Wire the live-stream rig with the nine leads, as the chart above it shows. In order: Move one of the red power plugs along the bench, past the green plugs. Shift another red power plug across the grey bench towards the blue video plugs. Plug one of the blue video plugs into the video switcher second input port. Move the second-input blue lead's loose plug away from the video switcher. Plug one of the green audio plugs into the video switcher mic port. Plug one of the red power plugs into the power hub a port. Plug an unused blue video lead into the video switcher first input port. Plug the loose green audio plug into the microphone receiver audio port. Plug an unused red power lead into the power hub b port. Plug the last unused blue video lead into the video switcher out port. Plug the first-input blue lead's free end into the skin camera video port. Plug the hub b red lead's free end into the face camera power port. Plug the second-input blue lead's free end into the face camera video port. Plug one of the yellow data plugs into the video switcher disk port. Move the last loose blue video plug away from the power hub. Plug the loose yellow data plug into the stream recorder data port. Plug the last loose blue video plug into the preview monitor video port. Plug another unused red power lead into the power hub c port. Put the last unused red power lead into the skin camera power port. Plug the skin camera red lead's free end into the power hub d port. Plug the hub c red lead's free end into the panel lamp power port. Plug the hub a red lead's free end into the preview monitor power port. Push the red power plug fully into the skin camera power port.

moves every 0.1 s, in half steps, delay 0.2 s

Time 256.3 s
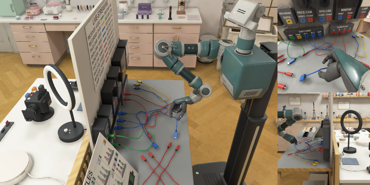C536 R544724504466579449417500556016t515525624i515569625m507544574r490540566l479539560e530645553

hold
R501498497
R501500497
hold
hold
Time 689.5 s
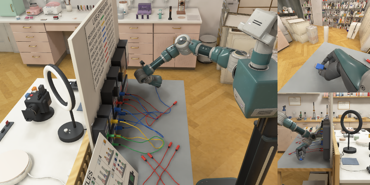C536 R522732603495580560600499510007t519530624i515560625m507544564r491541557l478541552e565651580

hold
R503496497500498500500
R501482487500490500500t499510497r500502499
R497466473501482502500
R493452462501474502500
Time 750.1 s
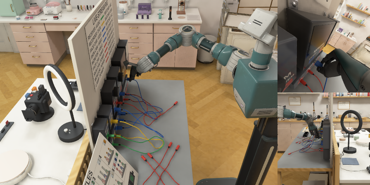C536 R484697563470595512489484598009t526535625i521564628m504554623r491533567l480534560e567637581

R504498500
hold
hold
hold
hold
hold
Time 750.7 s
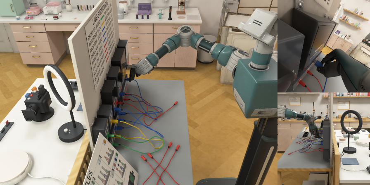C536 R484697562471594517490480597009t526535625i521564628m504554623r491533567l480534560e565637578

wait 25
R497498497
R492498497
R491498495
R492498497
R496498500
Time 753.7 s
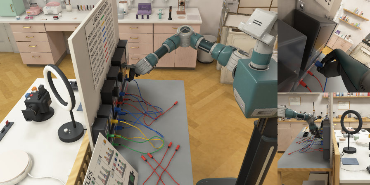C536 R483697562471594517490480597009t526535625i521564628m504554623r491533567l480534560e564637578

R497498499
R497498499
R497498497
hold
Rt494501499m500497498
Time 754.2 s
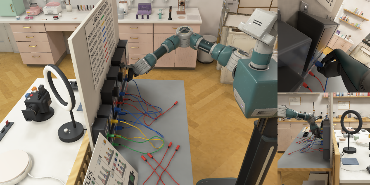C536 R481697562472594517490480597009t526535625i521564628m504554623r491533567l480534560e563637577

Rt493501499m500495497
Rt494503498m500494496
Rt498510497m500495497
Rt502518495m500497499
R506496498t504521494i500490497m500500501
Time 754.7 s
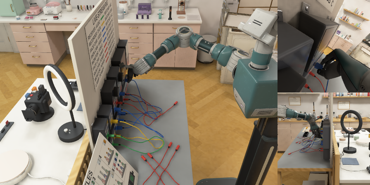C536 R480697562471594517490480597012t520528626i520558627m504551621r491533567l480534560e563637576

hold
R504498498
Rt498510499m501504502
Rt497512498m501505502
Rt498512498m501506502
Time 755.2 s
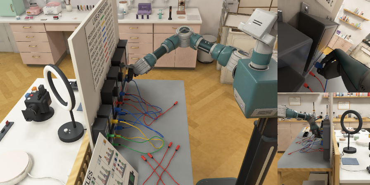C536 R481697562471594517490480597010t523531625i521560627m503551621r491533567l480534560e563637577

Rt500517496m500502500
Rt503519495m499498499
Rt503523492
R507498497
R512498497
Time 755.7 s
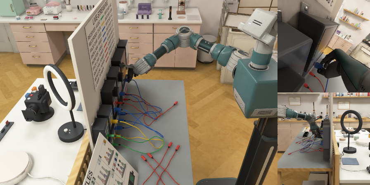C536 R481697562471594517490480597012t521531626i521561628m504555623r491533567l480534560e563637577

R514498498
R514498498t497503499m501496499
Rt496503499m501494498
Rt497505498m501493497
Rt499512497
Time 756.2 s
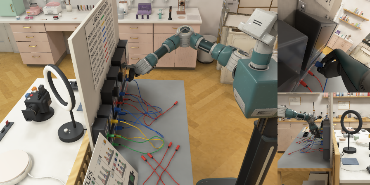C536 R483697562471594516490480597010t524534625i521563628m503554623r491533567l480534560e564637578

Rt502519495m500498498
Rt503522494m500502500
hold
hold
Rt497506499m500502501
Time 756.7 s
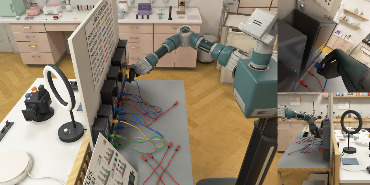C536 R483697562471594517490480597010t522529626i521559627m504550621r491533567l480534560e564637578

Rt495508498i499488497m499502502
R501498497t495512497
Rt498517495
Rt502522493m500499499
Rt504523492m501497498
